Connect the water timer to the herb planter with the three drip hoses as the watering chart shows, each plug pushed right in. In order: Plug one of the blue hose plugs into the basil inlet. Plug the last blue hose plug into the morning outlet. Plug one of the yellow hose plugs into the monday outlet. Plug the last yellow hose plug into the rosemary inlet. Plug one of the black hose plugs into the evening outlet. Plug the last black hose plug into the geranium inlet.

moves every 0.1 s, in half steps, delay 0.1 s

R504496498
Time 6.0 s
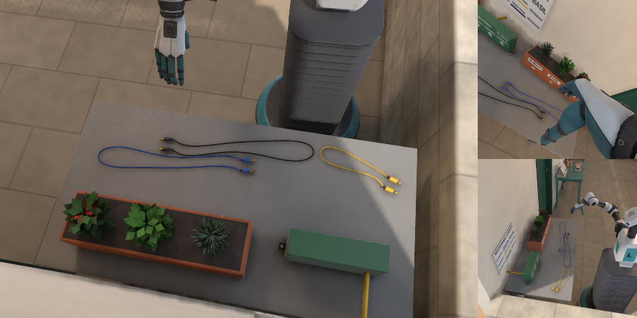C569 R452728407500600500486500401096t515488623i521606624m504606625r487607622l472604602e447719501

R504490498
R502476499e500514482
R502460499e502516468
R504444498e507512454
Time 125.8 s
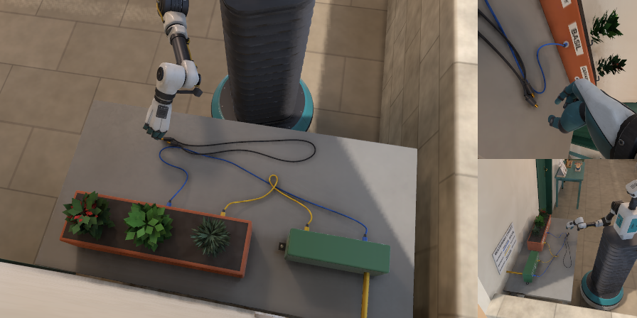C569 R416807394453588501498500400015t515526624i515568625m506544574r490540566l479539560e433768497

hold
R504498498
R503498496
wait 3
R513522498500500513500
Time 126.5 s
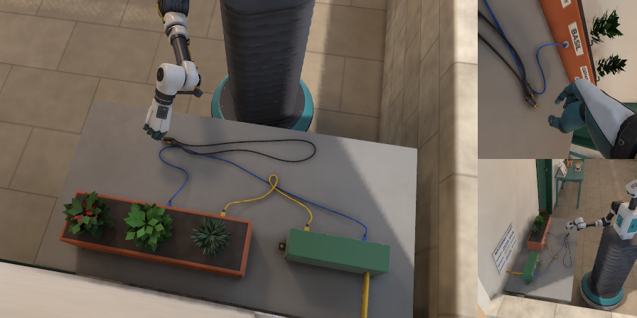C569 R416807393453589501498500400015t515526624i515568625m506544574r490540566l479539560e433768496

R525546497501500526500
R534558497500500529500
R530550497501498524500
R520540499501498515500
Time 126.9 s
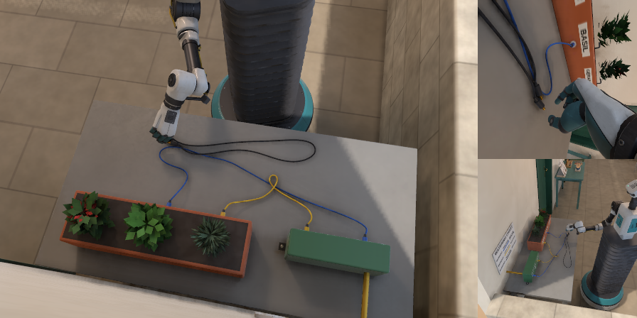C569 R419814393442582501498500400015t515526624i515568625m506544574r490540566l479539560e446773496

R511526499
R506512499
hold
R503498501
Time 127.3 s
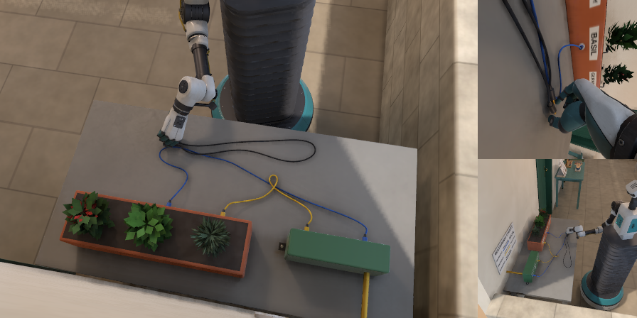C569 R421820393437578501499500400015t515526624i515568625m506544574r490540566l479539560e451775495

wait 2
R500498500
R500500500t500505500i500496500
hold
Rt500505500i500496500
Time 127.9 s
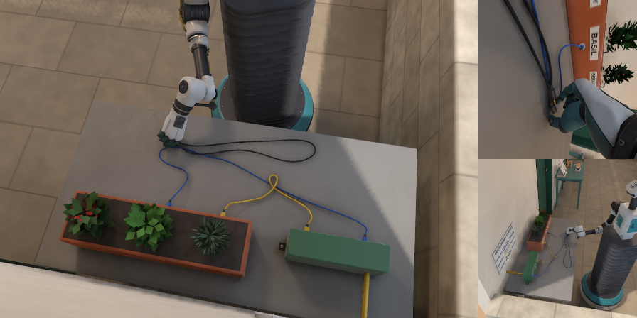C569 R421821393437578501499500400014t515527624i515567625m506544574r490540566l479539560e451775495

Rt500504500i500496500
Rt500504500i500496500
Rt500504500i500496500
Rt500504500i501495500
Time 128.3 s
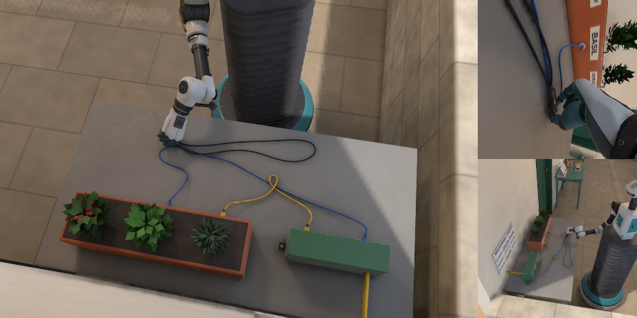C569 R421821393437578501499500400006t515532624i515562625m506544574r490540566l479539560e451775495

Rt500501500i500499500
Rt501507498i501494498m500500499r500500499l500500499
Rt502513495i502488495m500500497r500500497l500500497
Rt502517494i503484494l501500497
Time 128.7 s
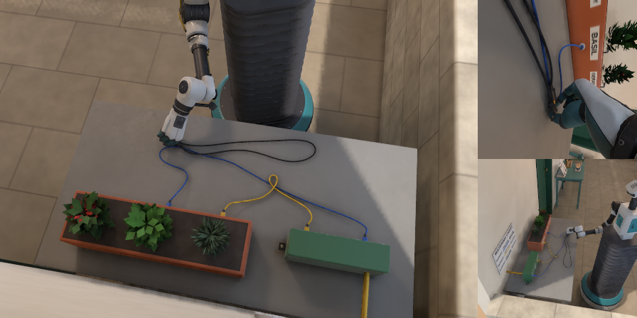C569 R421821393437578501499500400003t515534625i516561626m506544574r490540566l479539560e451775495

Rm500500497r500500497
Rt501510497i501490497m500500497r500500497l501501497
Rt501507498i501493498m500500497r500500497
Ri501493498m500500497r500500497l500500498
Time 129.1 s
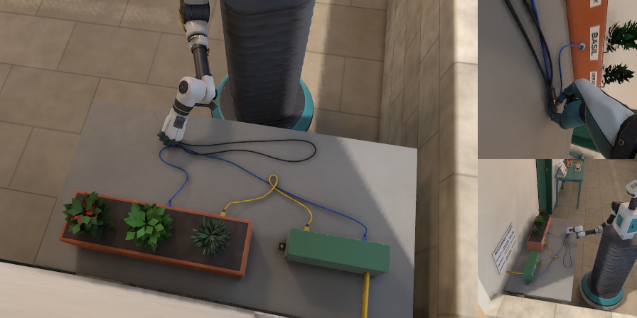C569 R421821393437578501499500400002t515535624i516559625m506544570r490540562l479539556e451775495

R502494499m500500497r500500497l500500498
R500492500m500500497l500500498
R500484500
R503474501m500500497r500501498l500501499
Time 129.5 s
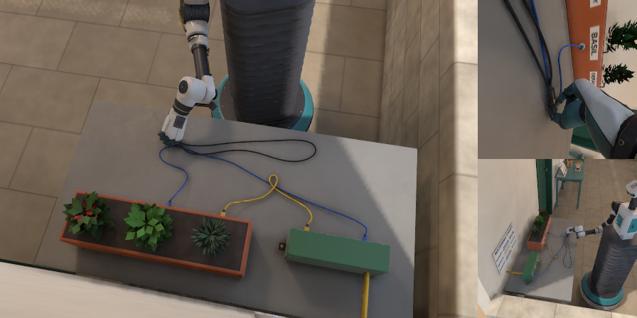C569 R421820393437578501499500400003t515535624i516560625m507544566r490540559l479540553e451775495

R503450501
R502426499
R502412499m500501499r499502499l500501499
R503414501
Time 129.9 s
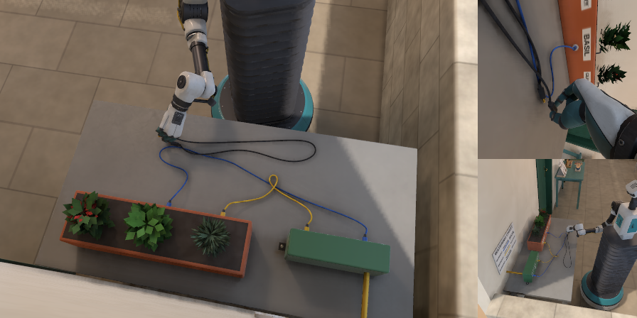C569 R421812393437578501499500400003t515535624i516560625m507544564r491540557l479541552e450774495

R503442501
hold
hold
hold
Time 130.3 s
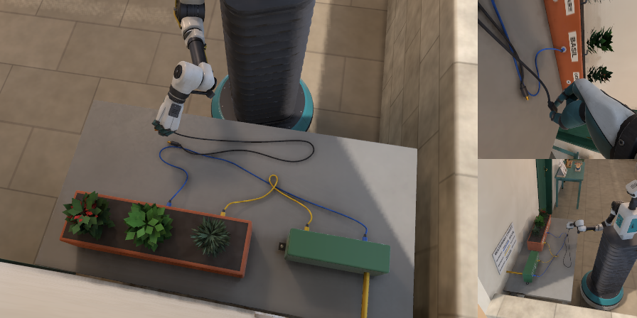C569 R421800393437578501499500400003t515535624i516560625m507545563r490542556l478541551e447774494

hold
R503496501
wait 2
B503502505
B510508516
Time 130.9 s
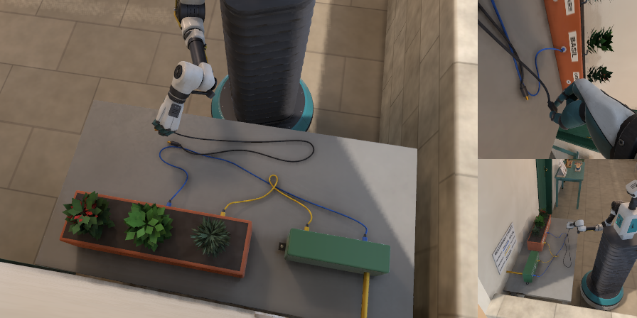C569 R422800393437578501499500400003t515535624i516560625m507545563r490542556l478541551e447774494

B519515530
B528521543
B535527555
B539532564
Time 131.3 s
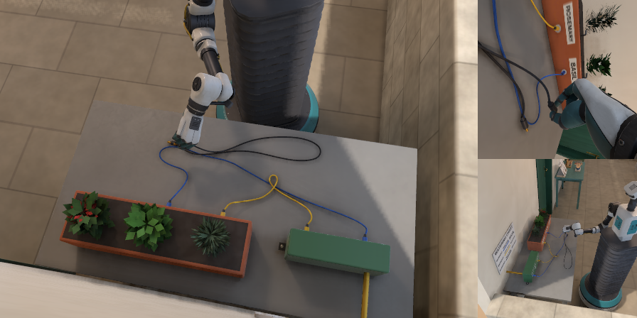C569 R443800376438578494509500400003t515535624i516560625m507545563r490542556l478541551e457774482

B542535569
R500496504 B544537572
B543536571
B540534567
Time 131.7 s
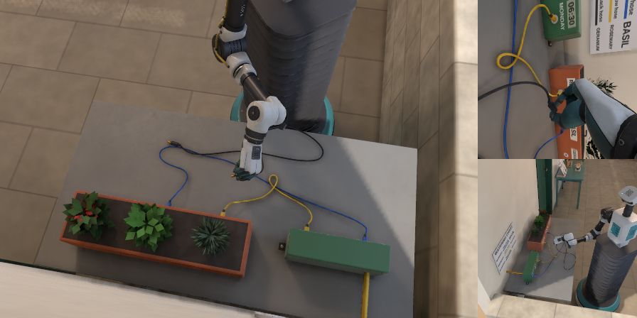C569 R493800348440578481530500405003t515535624i516560625m507545563r490542556l478541551e482774456

B537530560
B531525550
B524519538
B516512525
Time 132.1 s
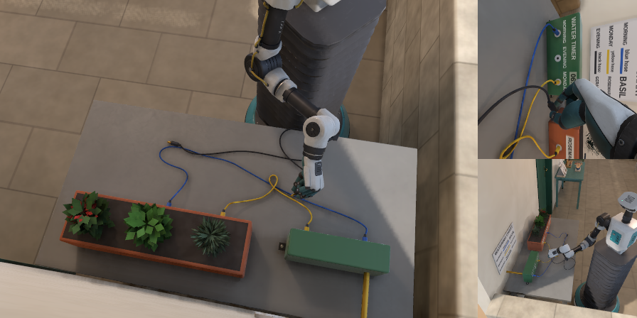C569 R536801334444578471546501411003t515535624i516560625m507545563r490542556l478541551e508774437

B507505511
hold
hold
hold
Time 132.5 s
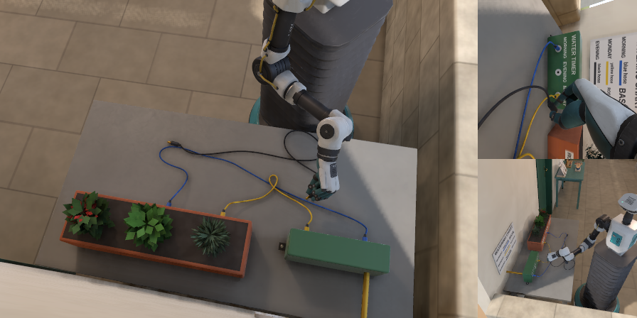C569 R543800332445578469549500413003t515535624i516560625m507545563r490542556l478541551e515773433

hold
hold
hold
hold
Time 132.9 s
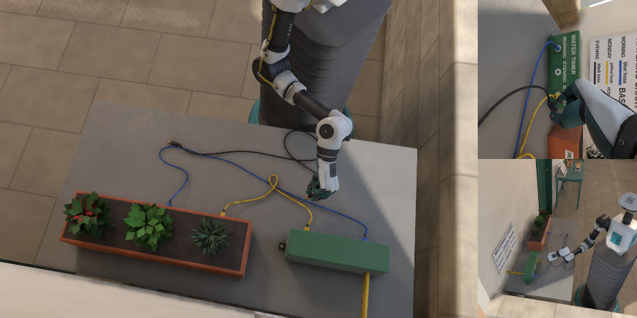C569 R544800332445578469549500413003t515535624i516560625m507545563r490542556l478541551e515774433

hold
R510492493500486500500
R521486483499472498500
R533484475501464497500
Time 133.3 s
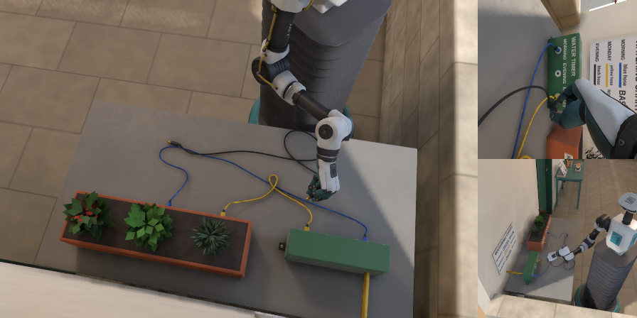C569 R545800331447578466554500416003t515535624i516560625m507545563r490542556l478541551e515773433

R537486471501464497500t501509497i501492497r500501499
R540488468502464499500t501510497i501490497
R540492468502464499500t502512496i502488496
R539494466501462497500t502514495i502486495
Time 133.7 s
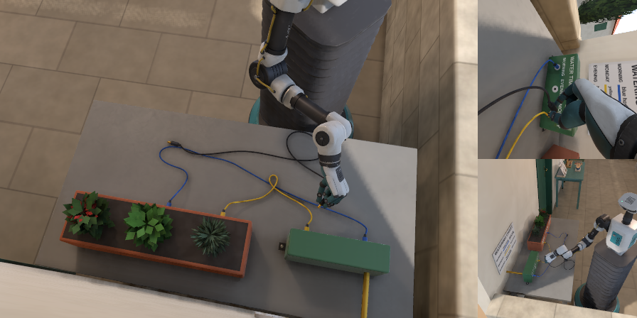C569 R552798325458579455573501432003t515535624i516560625m507545563r490543556l478541551e513772428

R538496464501462497500t502516495i503485495
R532498460501464497500t502517494i503483494
R528500458502464499500
R519500457502464499500
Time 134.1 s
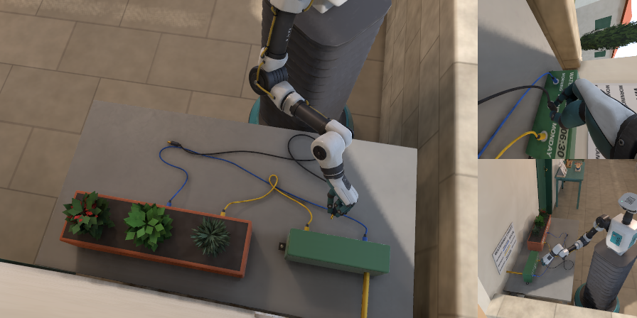C569 R560798316471580447588500453002t516535624i517559625m507545563r490543556l478541551e512769421

R511500459501464497500
R504500467501468497500
R498500477501476497500
R498496487502486499500
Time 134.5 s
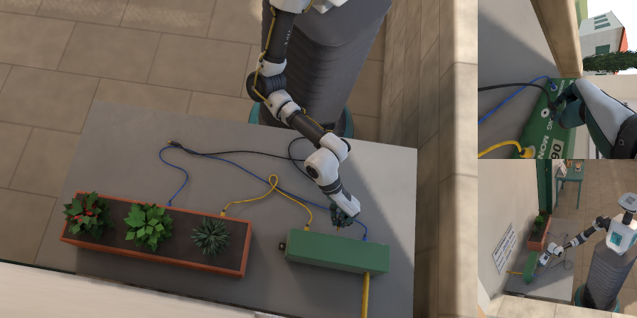C569 R562799308485580442597500474002t516535624i517559625m507545563r490543556l478541551e510765412

R499496498t501511496i501489496
Rt501507498i500493498
hold
hold
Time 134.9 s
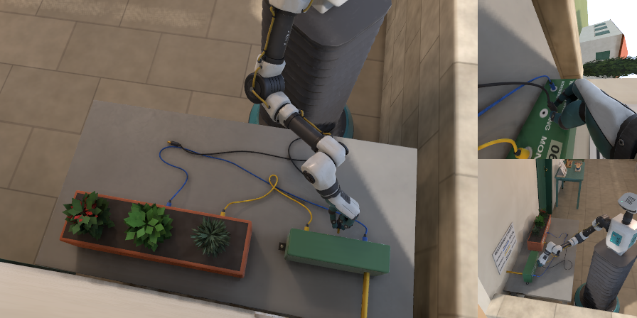C569 R562799307487581442598500478003t516535624i516560625m507545563r490543556l478541551e509763409

hold
R500520500
R500540500
R502546499
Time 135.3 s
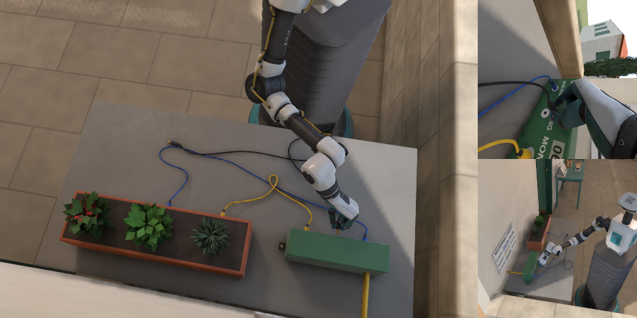C569 R562802307487581442598500478003t516535624i516560625m507545563r490543556l478541551e509763409

R501536497
R500526496
R499516494
R500506496
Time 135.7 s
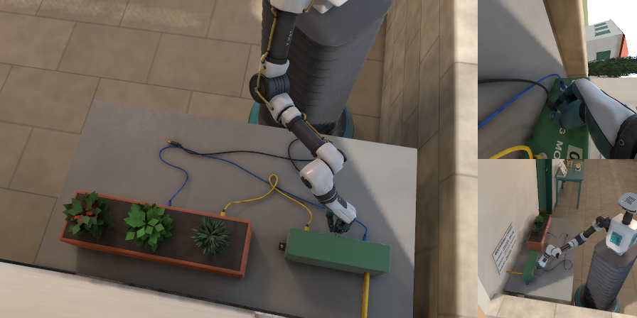C569 R562809306487581442598500478003t516535624i516560625m507545563r490543556l478541551e513764410

hold
hold
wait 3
R500496500
R500496496
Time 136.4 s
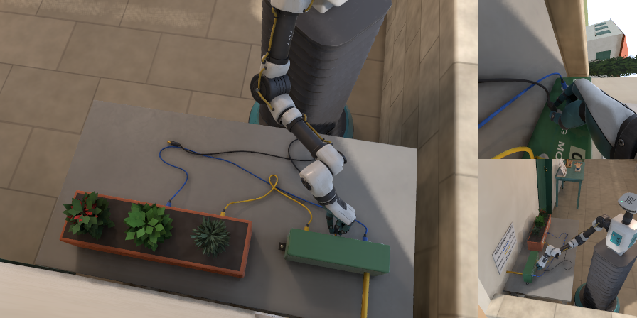C569 R562810305487581442598500478003t516535624i516560625m507545563r490543556l478541551e513764410

R499494494
hold
R499496498
R499498498
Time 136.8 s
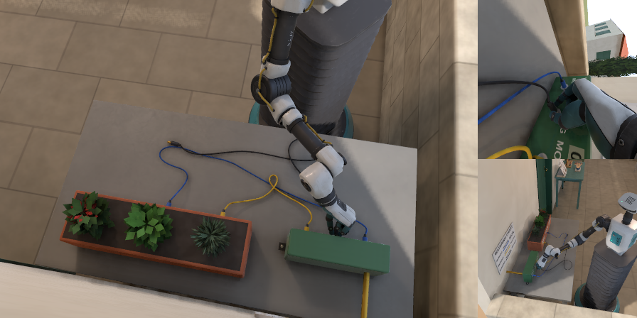C569 R562810304487581442598500478003t516535624i516560625m507545563r490543556l478541551e514764409

R501496497
R501496497
R501496497
R498496496
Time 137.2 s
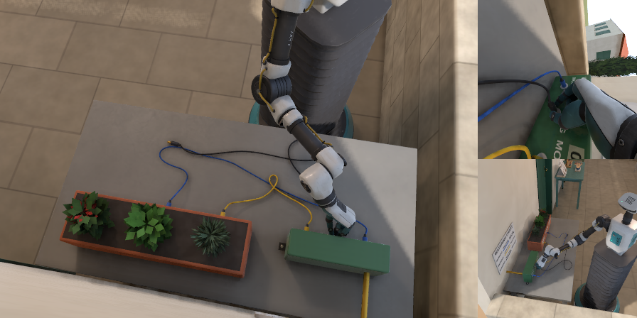C569 R561810303487581442598500478003t516535624i516560625m507545563r490543556l478541551e514764408

R499496498
hold
Rt500509497i502490496
Rt499507498i501492497
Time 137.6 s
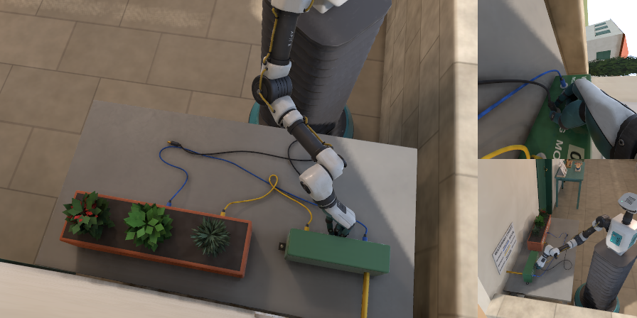C569 R561810303487581442598500478003t516535624i516560625m507545563r490543556l478541551e514763408

hold
R500496500496500500500
R499498498487500502500t500510497i501491497
R499498498484500503500t500512497i502489497
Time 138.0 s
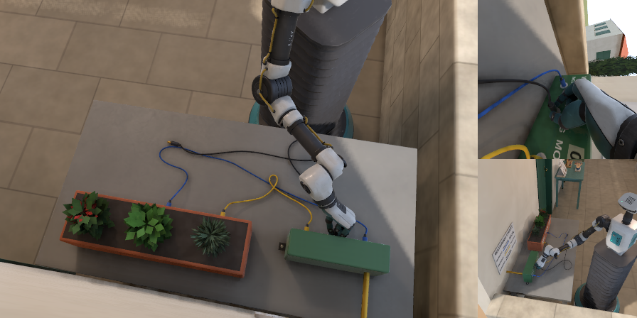C569 R561810303487580442598500478003t516534624i516559625m507545563r490543556l478541551e514764408

R498498496482500504500t500513496i502488496
R498498496487500504500t500506498i501494498
R500498500t500499500i500500499
R504498518504498500500t500497500i500502500
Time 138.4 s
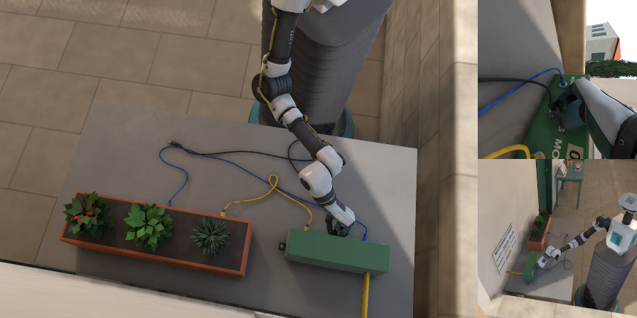C569 R561810302486574434598500478003t516535624i516559625m507545563r490543556l478541551e515765411

R511498546518496496500t500497500i500503500
R513498554522496496500i499502500
R509496533514496498500i499500500
R503498512t500498500i499500500m500499503r500499502l500499501
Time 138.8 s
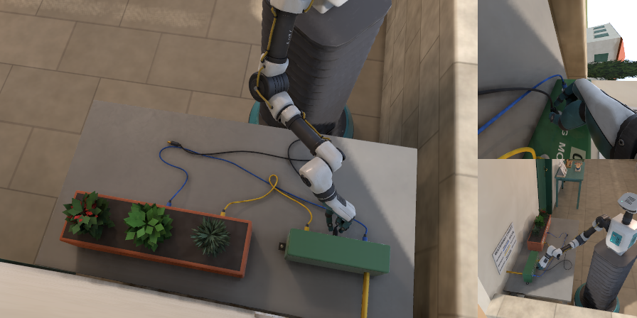C569 R562810308488579440598500480007t516531624i516562625m507545563r490543556l478541551e512766412

Ri500501500r500499504l500499503
Rt499505500i500497500m499499511r500498510l501498508
Rt499505500
Rt499505500
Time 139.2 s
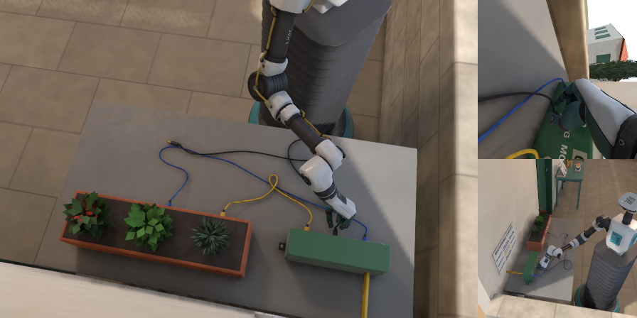C569 R563810310489581442598500481007t516531624i515563625m506544568r490541561l478540555e511765412

Rt500501500i500499500m500500502
Rt501505499i501496499m500500499r500500499
Rt501511496i502490497m500500497r500500497l500500498
R501496502t502517494i503484494
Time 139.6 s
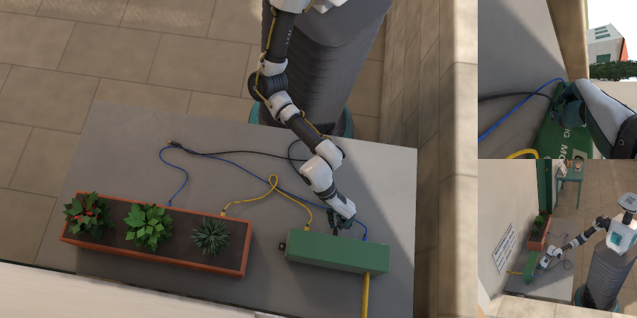C569 R563810310489581442598500481001t515536624i516559625m506544574r490540566l479539559e511765412

Rt501513496i501488496m500500497r500500497l501500497
Rt501506498i500495498m500500497r500500497
Rt500504499i500497499m500500497l500501498
R501496497t501505499i501496499r500501498
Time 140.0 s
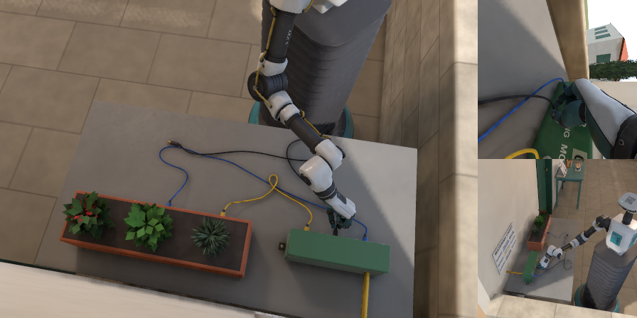C569 R563810310489581442598500481000t515538624i516556624m506544570r490540562l479539556e511765413

R501496493r500501499
R499496489r500501500
R496496487
R496496487i500495499
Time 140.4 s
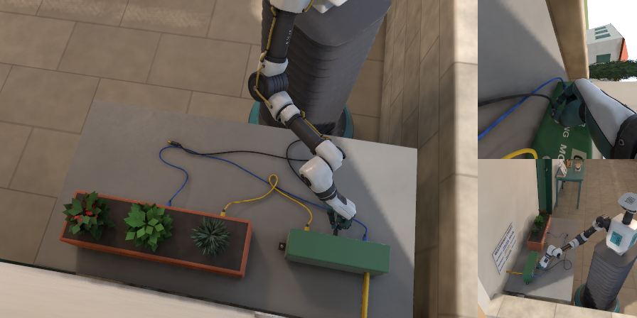C569 R563810309489581442598500481000t517539624i517556625m506544568r490541560l479540555e512765412

R496498487m500500501
R496498487
R495498485
R497498484l500500501
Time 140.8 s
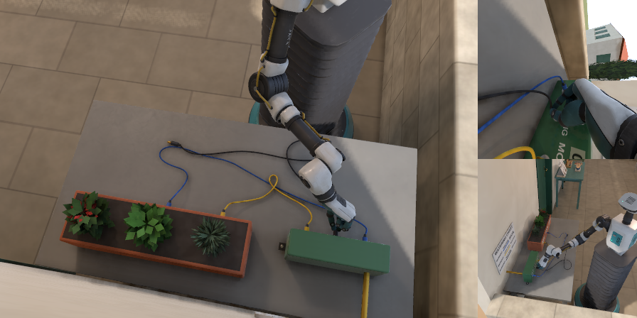C569 R562810308489581442598500481000t518540624i516555625m506544569r490541561l479540555e512764410

R495498485
R497498490
R501500497
R504502503t498505499
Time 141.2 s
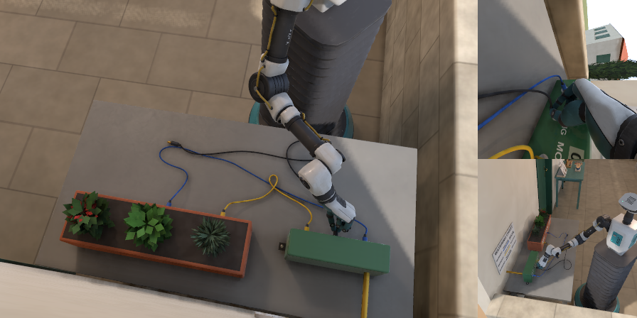C569 R562809307489581442598500481000t518540624i517554625m506544569r490541561l478540556e512764409

R503502507
R503502507
Rt499506498i501495498
hold
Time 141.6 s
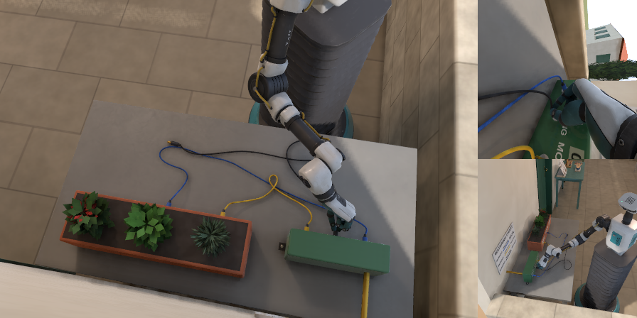C569 R562809307489580442598500481000t516540624i516555625m506544569r490541561l478540556e512765411

hold
Rt500504499i501497499r500499501l501500500
Rt499496500i499503500m500500502r500500502l501500501
Rt499488501i499511501m500499504r500498503l501499503
Rt499486500i498513501r500499503
Rt500489500i499510501m500500502r500499503l500499502
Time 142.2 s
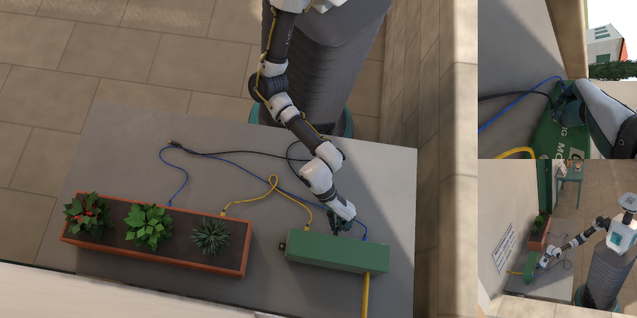C569 R562810308489580442598500481000t515536624i516558625m506544571r490541563l479540557e512765411

Rm500501501l500500501
Rt500498500l500500501
Rm500500501
R503488510
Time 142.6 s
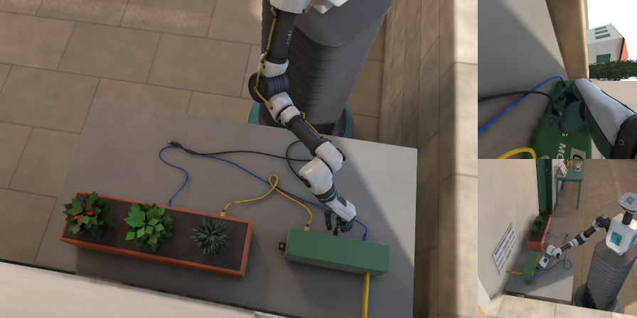C569 R562810308489581442598500481015t515526624i515568626m506544574r490540566l479539559e512765411

R506472522
R506456535
R509448547
R510450553
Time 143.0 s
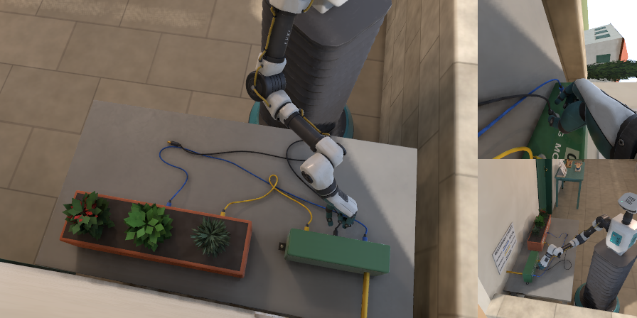C569 R563805311489580442598500481016t515525624i515568626m506544574r490540566l479539560e509765413

R510456553
R507468539
R505484520
hold
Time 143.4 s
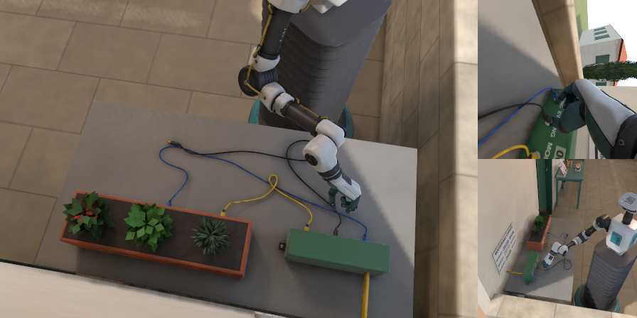C569 R565797321489580442598500481016t515525624i515568626m506544574r490540566l479539560e504766418

hold
hold
hold
hold
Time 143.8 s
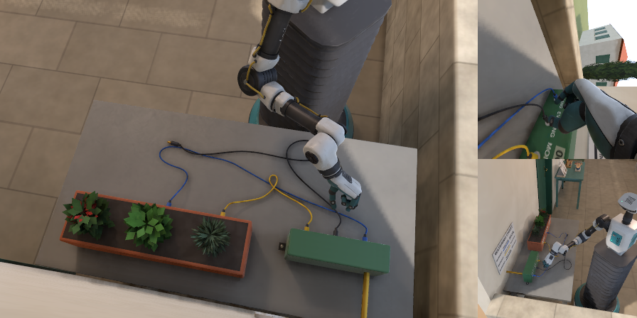C569 R565797321489581442598500481016t515525624i515568626m506544574r490540566l479539560e504766418

R499512485
R495528467
R493544452500502500500
R492550451
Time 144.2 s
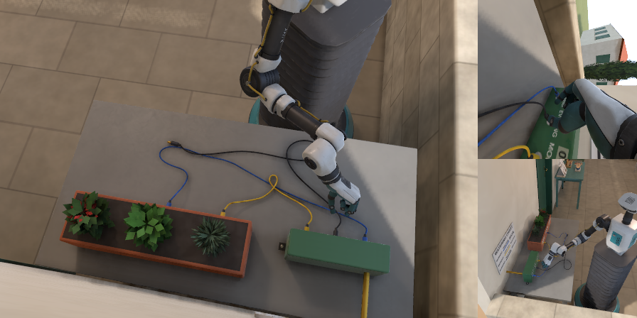C569 R564801317489581442598500481016t515525624i515568626m506544574r490540566l479539560e506766417

R494548461
R497538475
R499518489
R500504500
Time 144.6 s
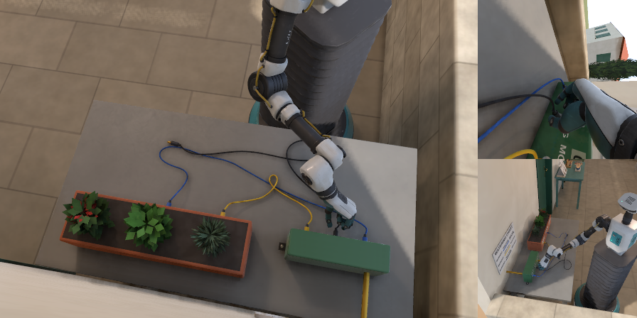C569 R563810309488581442598500480016t515525624i515568626m506544574r490540566l479539560e511766413

hold
Rt500505500i500496500
hold
Rt500501500i500497499
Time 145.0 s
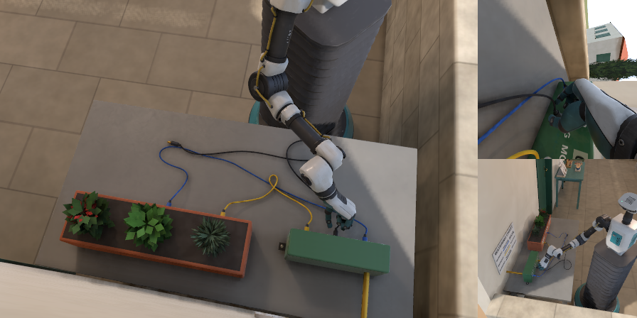C569 R563811310488581442598500480012t515528624i515566626m506543574r490540566l479539560e512766413

Rt501507499i501492498m500500499r500501499l500500499
Rt500502499i500496499r500501500l500500499
Rt501507498i501493498m500500498r500501499l500500499
Rt500502501i500499501m500500501r500500501l500500501
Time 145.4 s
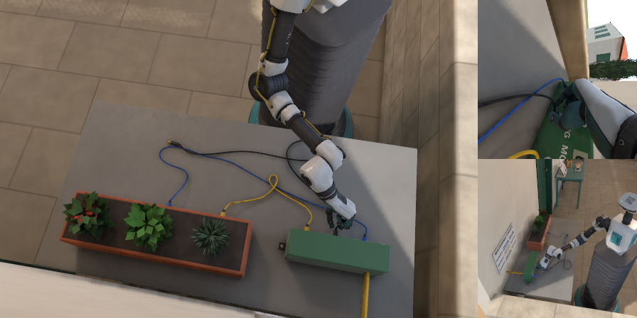C569 R563811309488581442598500480004t515533623i516560624m506543574r490540565l479539559e512766413

Rt500500501m500500501
Rt499500501i500499501
Rt500503499i500497499
Rt501510497i502490497m500500498r500500498l500500498
Rt500502499i500498499m499500500r499500500l501500500
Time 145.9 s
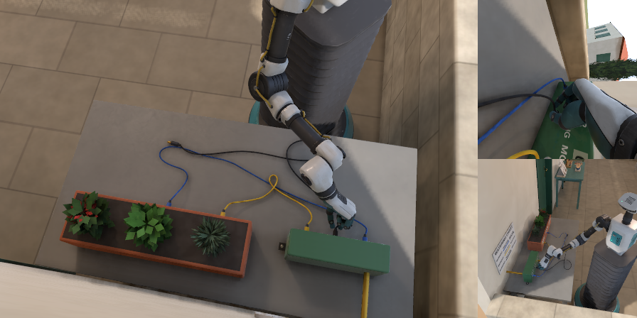C569 R563811309488581442598500480001t515535624i516558625m506543574r490540566l478539560e512766413

Rt500504499i501495499m500500499r500500499l501500499
Rm500500498r500500498l500501498
Rm500500497r500500497l500500498
Rt500504499m500500497l500500498
R500496500t500505499r500501498
R497496495i500495498l500501499
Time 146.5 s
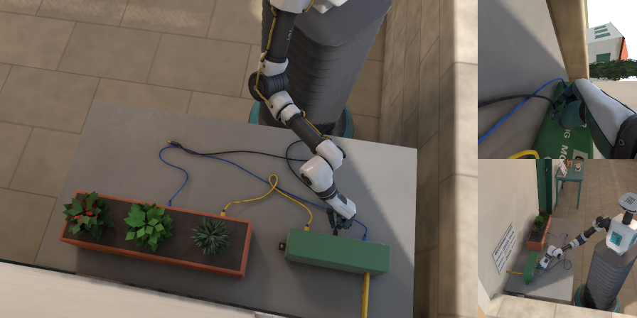C569 R563811310488581442598500480000t516537623i517556625m506544571r490540563l479539557e512766413

R497496490
R496496487
R496494482m500500499
R494494478
